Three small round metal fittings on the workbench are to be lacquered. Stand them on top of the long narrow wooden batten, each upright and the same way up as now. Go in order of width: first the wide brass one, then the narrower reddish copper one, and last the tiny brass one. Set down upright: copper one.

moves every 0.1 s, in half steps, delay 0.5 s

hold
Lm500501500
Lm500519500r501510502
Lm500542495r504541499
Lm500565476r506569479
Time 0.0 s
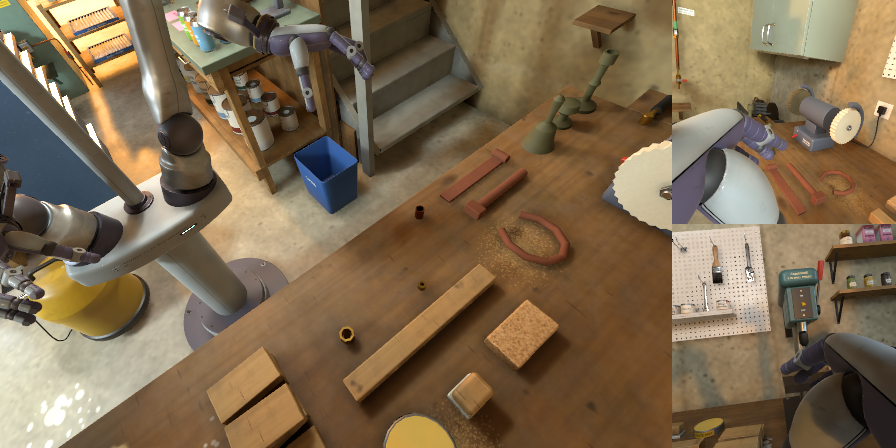C553 R379598305585549480511446417106t516488636i528615637m506616638r482616634 L488584388542567439411519459106t517512636i528385637m505384638r482384634

Li500501500m500559461r505569459
Lr503542463
hold
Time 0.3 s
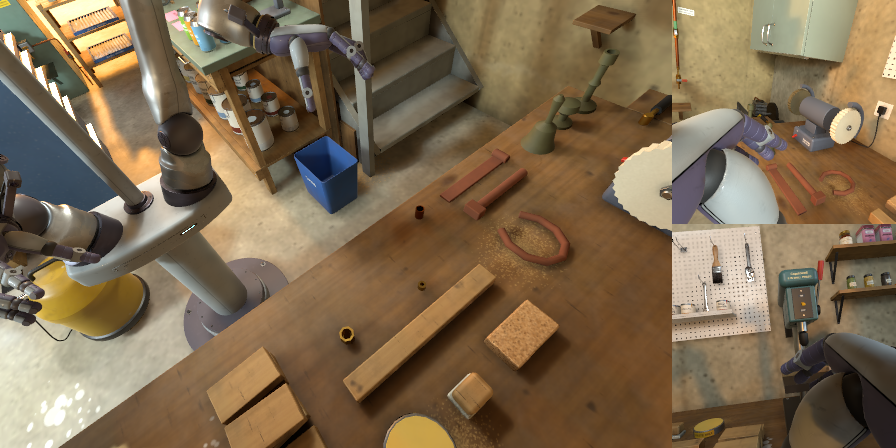C553 R379598305585549480511446417106t516488636i528615637m505616638r482616634 L488584388542567439411519459106t517512636i528385637m506389638r483386634

Lm500504494r500505490
Li500501500r500503491
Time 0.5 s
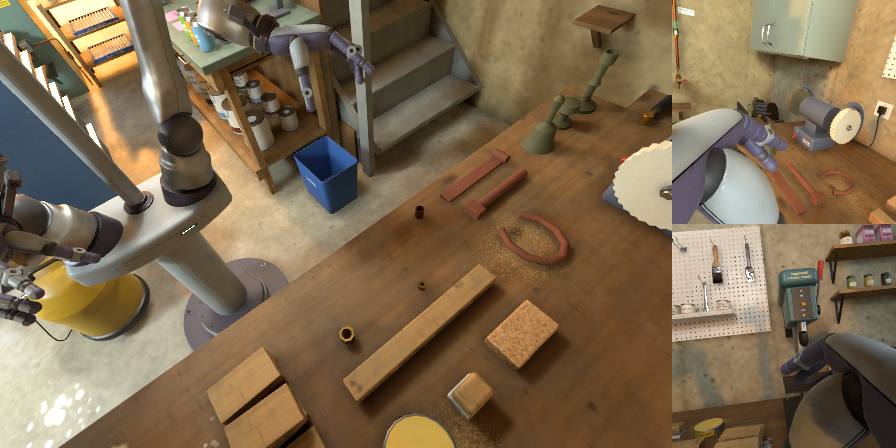C553 R379598305585549480511446417106t516488636i528615637m506616638r482616634 L488584388542567439411519459090t517512636i528385637m505427632r486425633

L499508486t500494501i499509501
L495524464501502504500t500489501i499514501
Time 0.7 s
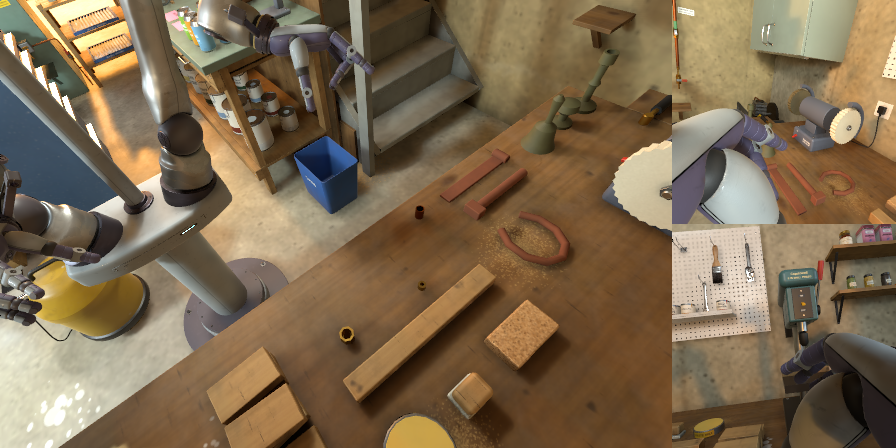C553 R379598305585549480511446417106t516488636i528615637m505616638r482616634 L488584388542567439411519459075t516512636i528386637m506456610r489459608

L493540439501502507500t500487501i499514501
L490550422502504509500t500488500i499512500
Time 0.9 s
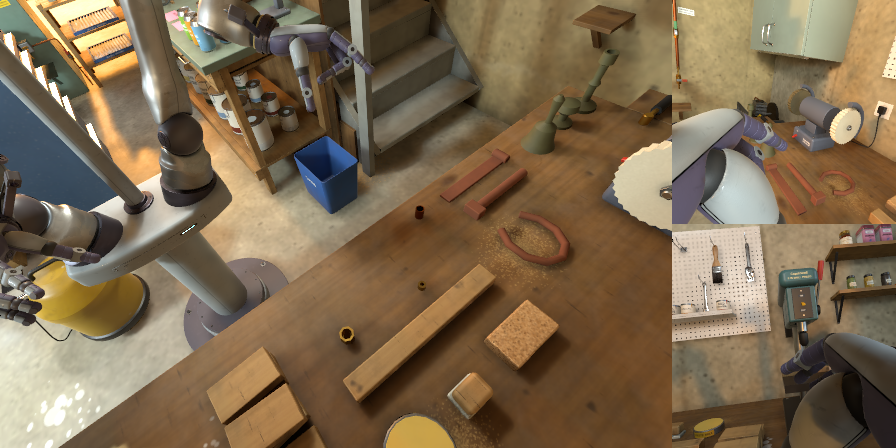C553 R379598305585549480511446417106t516488636i528615637m506616638r482616634 L488584388542567439411519459071t517512636i528386637m505463599r489467595

L488554413500504510500t500489500i499511500
L488556410500504510500t500489500i499510500
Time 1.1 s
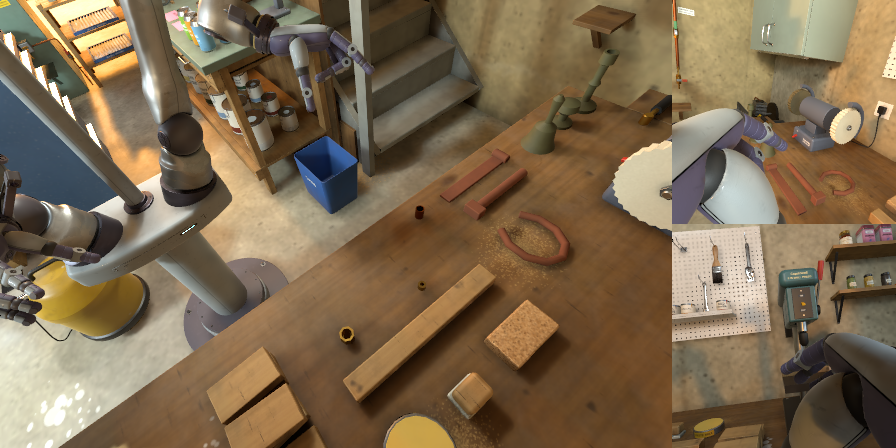C553 R379598305585549480511446417106t516488636i528615637m505616638r482616634 L488584387543567440411519459071t517512636i528387637m505464599r489468590

L487558409500504510500t500493500i500499500
L487558409501504512500t500496500i500503500m500500499r500501499
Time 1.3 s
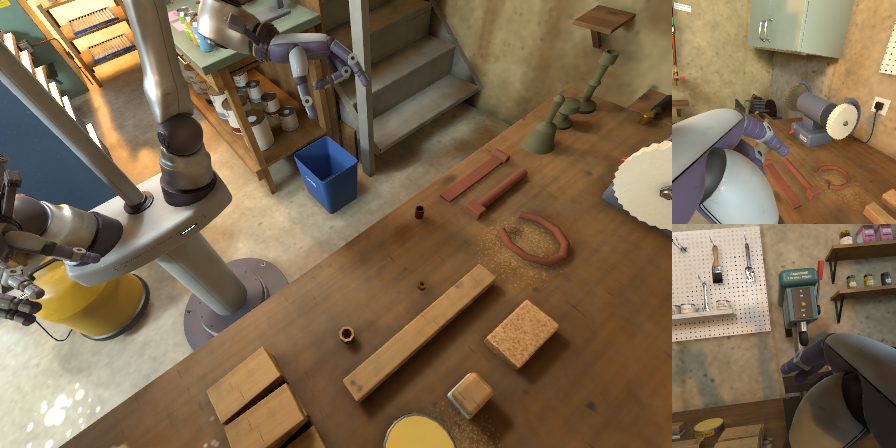C553 R379598305585549480511446417106t516488636i528615637m505616638r482616634 L487589380540569439410517460054t517502637i527399638m505464598r489469588

L487556409501504512500t499500500i500503500m500500501r500501500
L487556409501504512500t500497500i500504500m500500501
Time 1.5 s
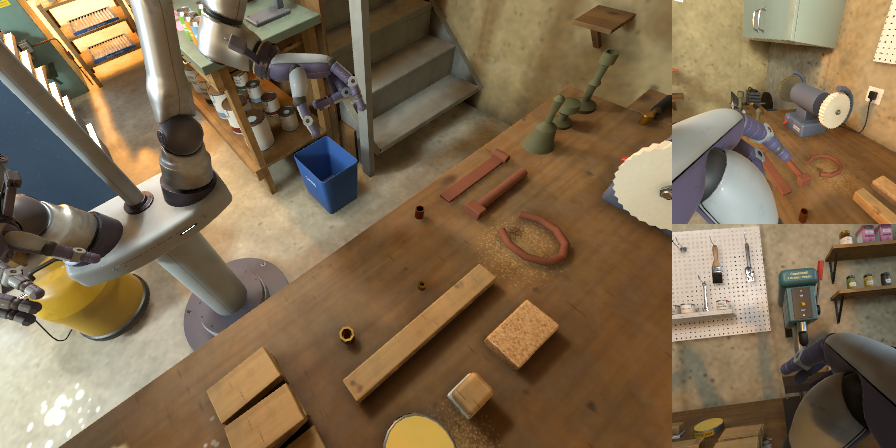C553 R379598305585549480511446417106t516488636i528615637m506616638r482616634 L486593373538570439409515461047t517497637i527404638m506464598r489469588

L488556410500506513500t500496500i500503500r500500501
L487558409500506513500i500502500
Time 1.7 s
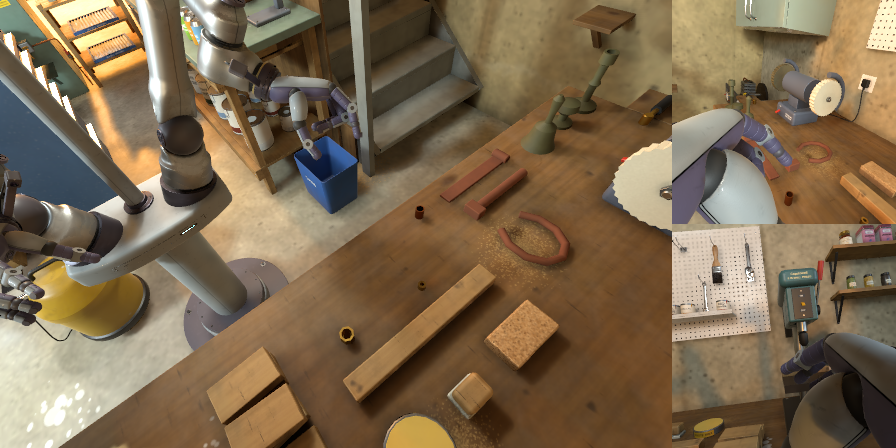C553 R379598305585549479511446417106t516488636i528615637m505616638r482616634 L485599364534571439408512462037t517490637i526410639m505464598r489469588

L488556410500504510500t500501500m500500499
L490556412500504510500t500496500i499506499m500501498r500500498
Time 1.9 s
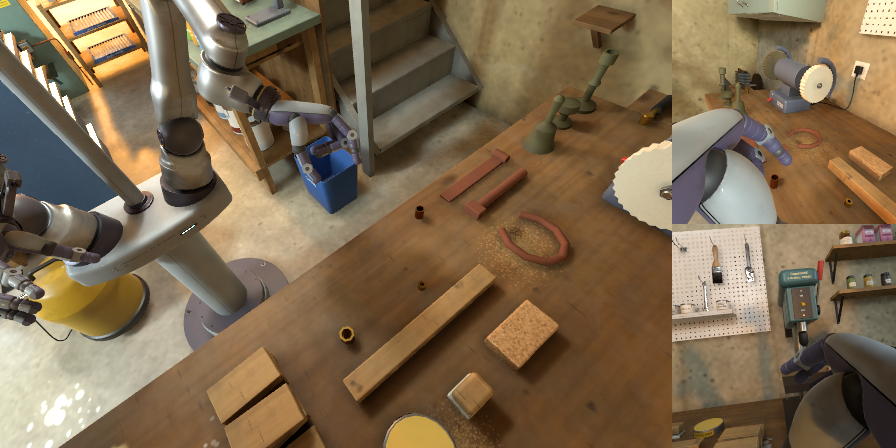C553 R379598305585549479511446417106t516488636i528615637m505616638r482616634 L483607351529574439407507464035t517489637i526411639m506464598r489470588

L492558412500504510500t500498500i500501500m500500499r500499500
L494560411500504510500t500497500i500503500r500500499
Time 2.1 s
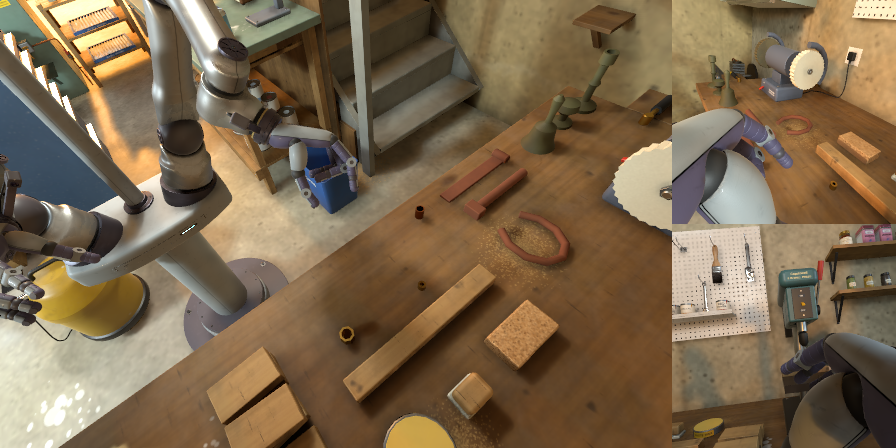C553 R379598305585549479511446417106t516488636i528615637m506616638r482616634 L481612344526575439406504465033t516488637i526412639m506464599r489470588

L497554421501504507500t500500499i500497500m500499501r500500501
L501544439499504506500t500501500i500498500
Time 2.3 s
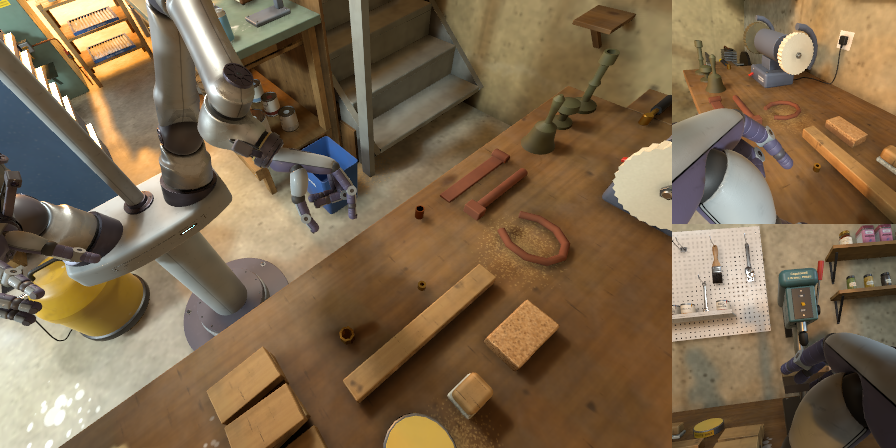C553 R379598305585549479511446417106t516488636i528615637m505616638r482616634 L479620332521576439406499467030t517485637i526414639m505464599r489470588

L503528462t500501500
L503512485500500503500
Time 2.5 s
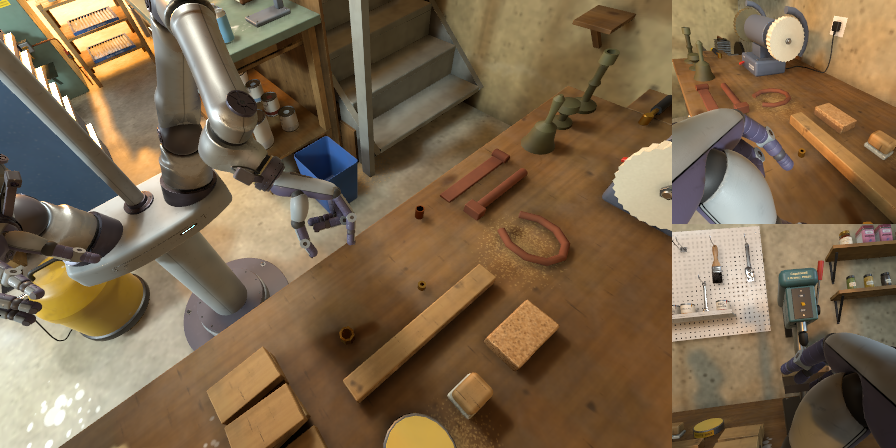C553 R379598305585549479511446417106t516488636i528615637m506616638r482616634 L479624325518577439405496468028t516485637i525416638m506464598r489470588

hold
hold
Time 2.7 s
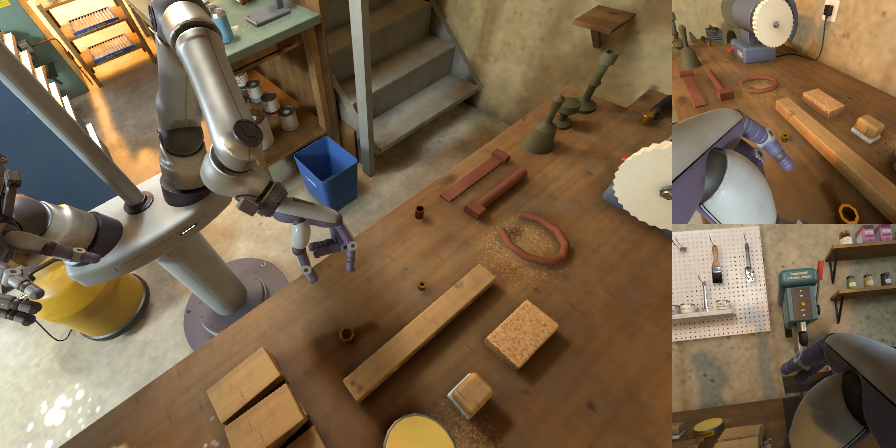C553 R379598305585549479511446417106t516488636i528615637m505616638r482616634 L478632313513578439405493470027t516483637i525416638m505464598r489469588

hold
hold
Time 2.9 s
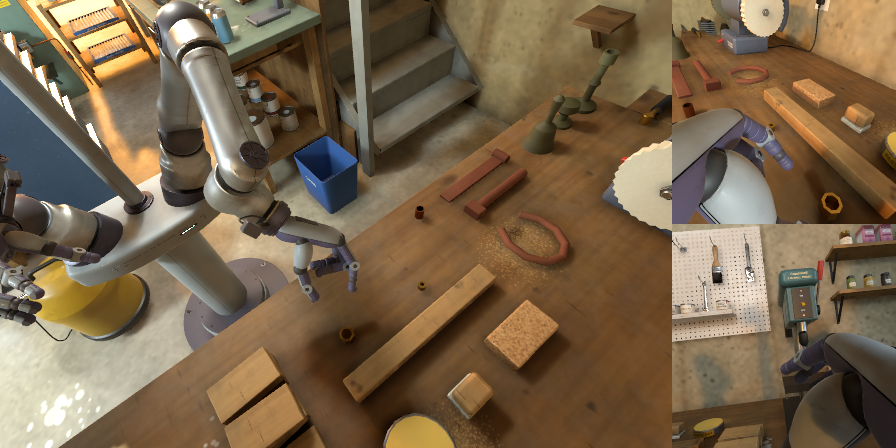C553 R379598305585549480511446417106t516488636i528615637m505616638r482616634 L478636308512578438405491471029t516484637i526414638m505463599r489469588

L503514490t500496500i500504500
L507528477t500495500i499505500
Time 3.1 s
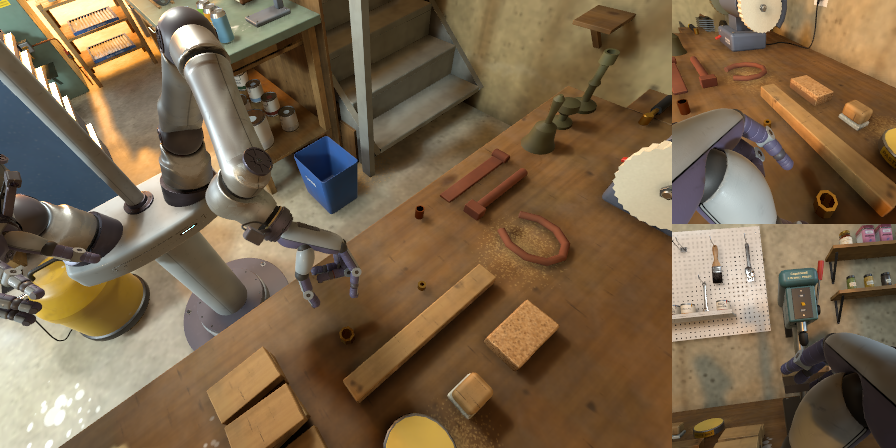C553 R379598305585549480511446417106t516488636i528615637m506616638r482616634 L478636308511578439405490471029t516484637i526414638m506463599r489469588

L511540466t500495500i499505500
L512540463499500498500t500499500i500501500
L510538464t500496499i499505499m500501498r500500498
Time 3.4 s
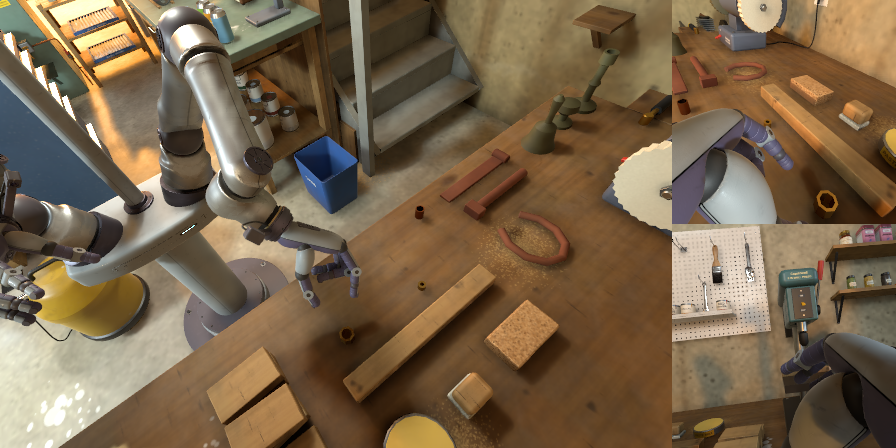C553 R379598305585549480511446417106t516488636i528615637m505616638r482616634 L478636308511578439405490471029t516484637i526414638m505463599r489469588

L510532467t500499500i500501500m500501500r500499500
L509524475t500498500i500503500r500500499
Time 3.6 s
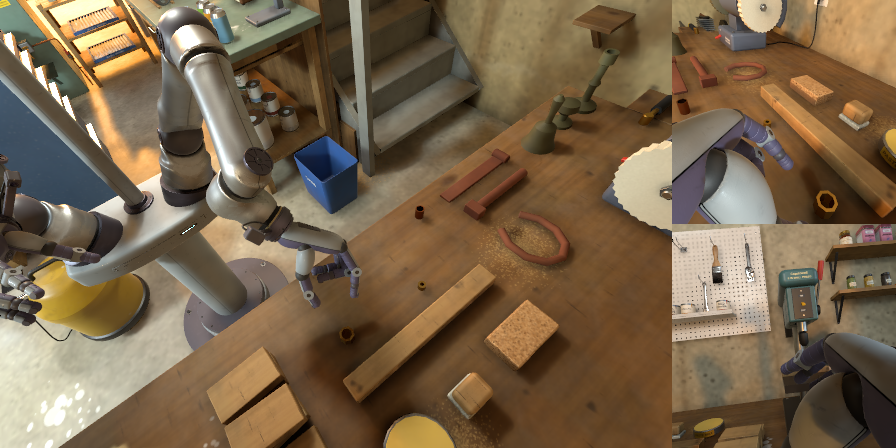C553 R379598305585549480511446417106t516488636i528615637m506616638r482616634 L478637307511578438405490471028t516484637i526415638m505463599r489469588

L506516482t500495500i499506499m500501498r500501498
L504508492t500499500i500499500m500499500r500500501
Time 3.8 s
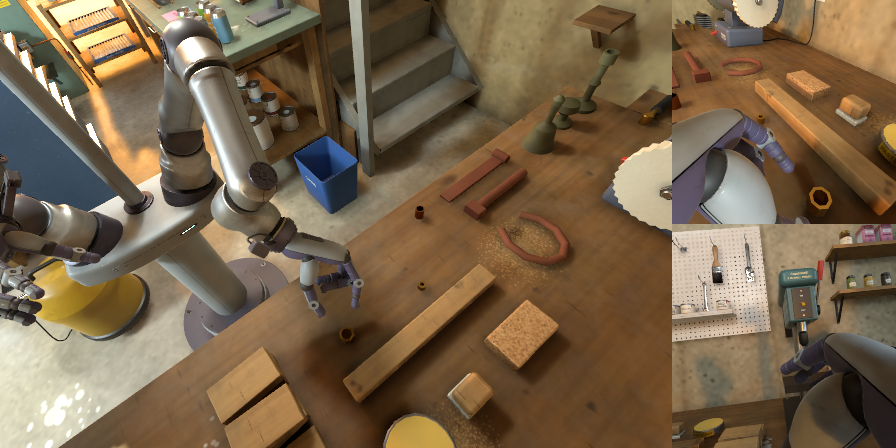C553 R379598305585549480511446417106t516488636i528615637m506616638r482616634 L480642303511578439405490471022t517480637i525419638m506463599r489469588

hold
hold
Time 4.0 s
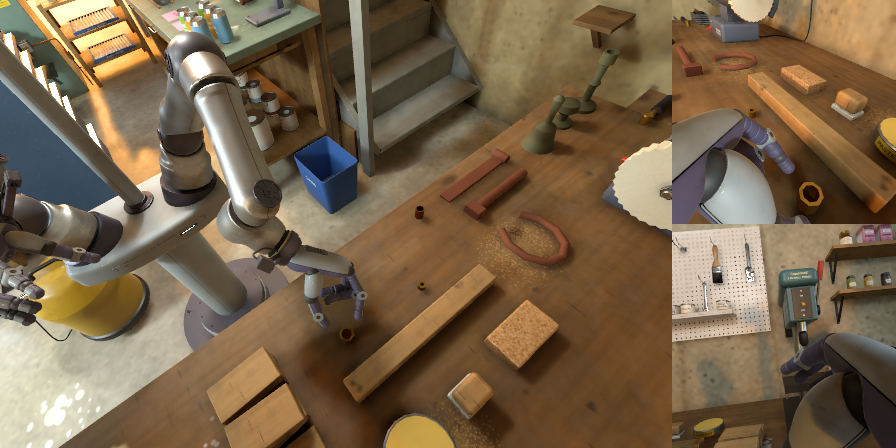C553 R379598305585549480511446417106t516488636i528615637m505616638r482616634 L481646299511578438405491471019t517478636i525421638m505464598r489469587

Lm500500501
Lt500498500i500503500
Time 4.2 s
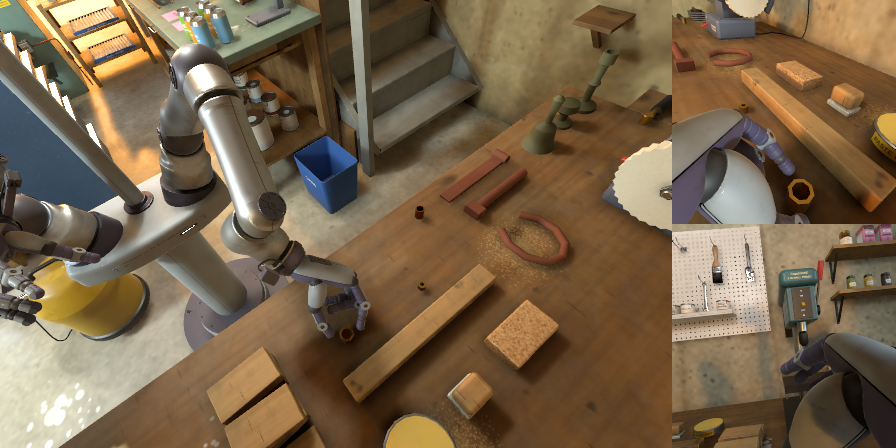C553 R379598305585549480511446417106t516488636i528615637m505616638r482616634 L481648297511578438405491471019t517478637i525421638m506464598r489469588

Lt500496500i500505500
hold
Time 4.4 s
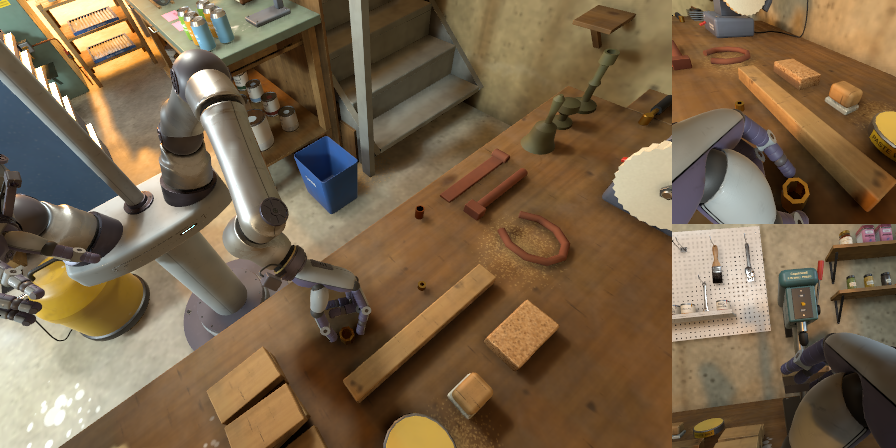C553 R379598305585549480511446417106t516488636i528615637m505616638r482616634 L482649296511578438405491471014t517475637i525425638m506464597r489470586

Lt500496500i500505500
Lt500497500i500505500
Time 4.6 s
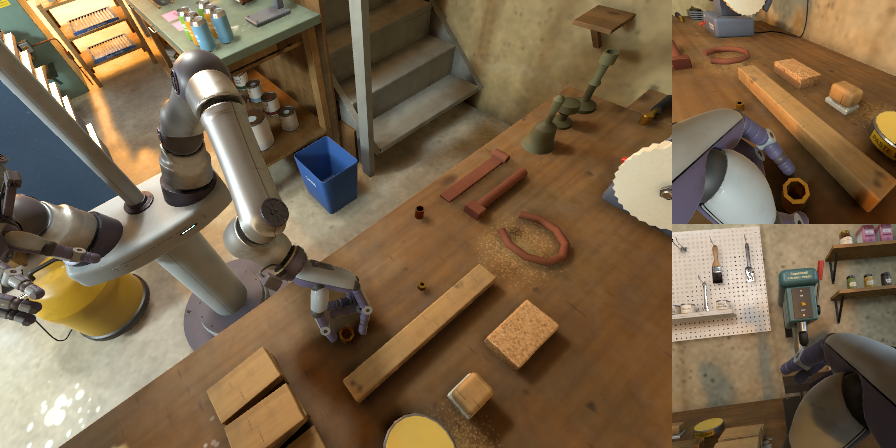C553 R379598305585549480511446417106t516488636i528615637m506616638r482616634 L482649296511578438405491471018t517477637i525421638m506463598r489469588

Lt500497500i500505500
Lt500496500i500505500
Li500505500
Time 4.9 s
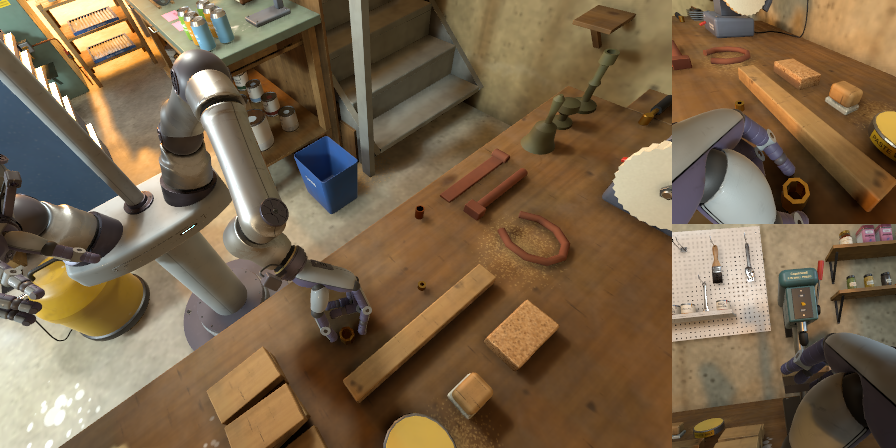C553 R379598305585549480511446417106t516488636i528615637m505616638r482616634 L482649296511578438405491471015t517475637i525423638m506464599r489469588

Lt500501500i500501500
Lt500497499i500504498m500501498r500501498
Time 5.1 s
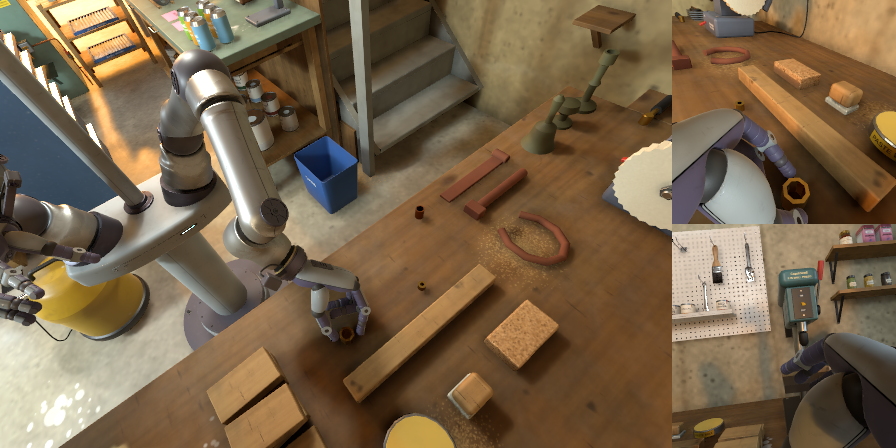C553 R379598305585549480511446417106t516488636i528615637m505616638r482616634 L482649296511578438405491471012t517473637i525426638m505464599r489469588

Lt500492498i499508497m500502495r500502495
Lt501489498i499510497m500502495
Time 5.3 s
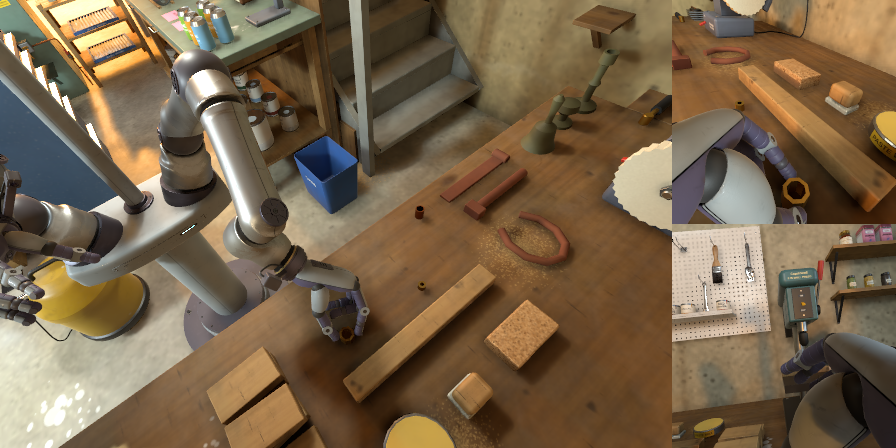C553 R379598305585549480511446417106t516488636i528615637m506616638r482616634 L482649296511578438405491471008t517471637i524429638m505464599r489469588

L499496498t501490498m500502495r500501495
L502482499t501490498m500502495r500501495
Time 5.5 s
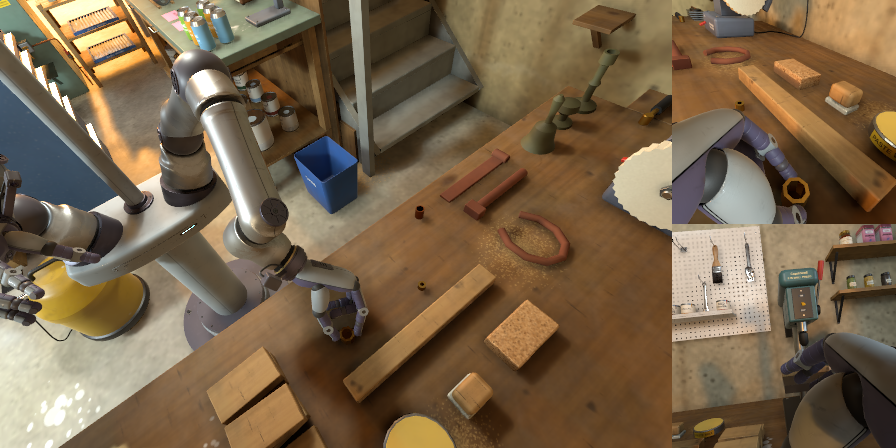C553 R379598305585549480511446417106t516488636i528615637m505616638r482616634 L482649296511578438405491471006t517470637i524431638m505464599r489469588

L506464495502498499500t502490498i499510497m500502495r500501495
L520448487500492500500m500502495r500501495
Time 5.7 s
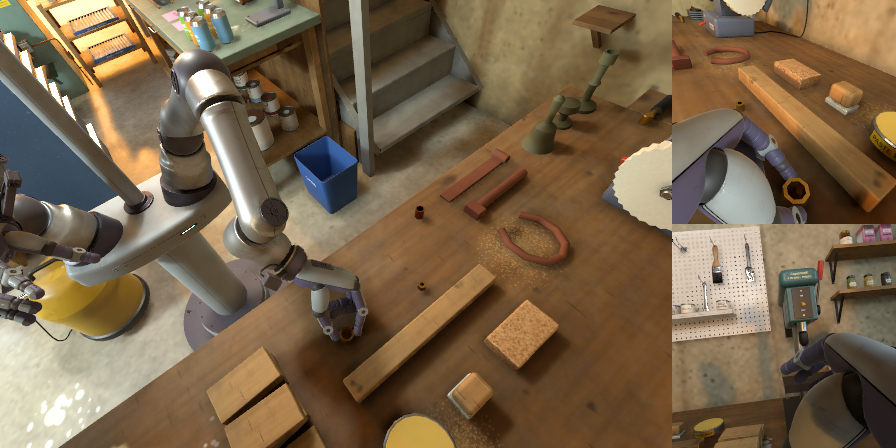C553 R379598305585549480511446417106t516488636i528615637m505616638r482616634 L482649296512578438405491471007t517471637i524431638m505464598r489469588

L536440477500486500500m500501495r500501495
L555452467500484500500m500501495r500501495
